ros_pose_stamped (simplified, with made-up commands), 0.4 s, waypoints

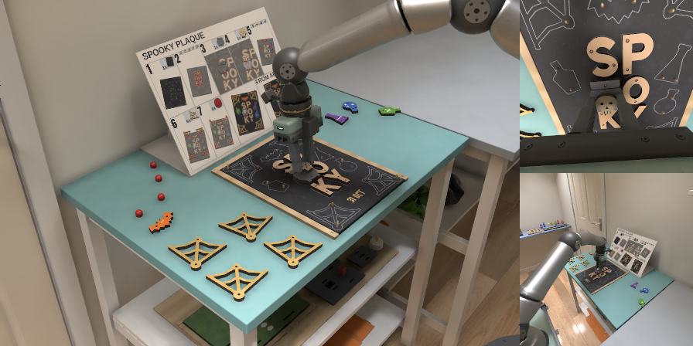R 602 300 851, -18 0 -98, -1 -100 0, 31. Base. Camera -40 1132 1537, 56 -61 -56, -74 -67 -1
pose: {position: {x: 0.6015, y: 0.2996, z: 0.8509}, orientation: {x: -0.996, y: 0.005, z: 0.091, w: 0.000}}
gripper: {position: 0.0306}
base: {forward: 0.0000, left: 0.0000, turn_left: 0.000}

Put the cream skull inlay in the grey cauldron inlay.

pose: {position: {x: 0.6016, y: 0.2990, z: 0.8420}, orientation: {x: -0.996, y: 0.004, z: 0.091, w: 0.001}}
gripper: {position: 0.0230}
base: {forward: 0.0000, left: 0.0002, turn_left: 0.000}
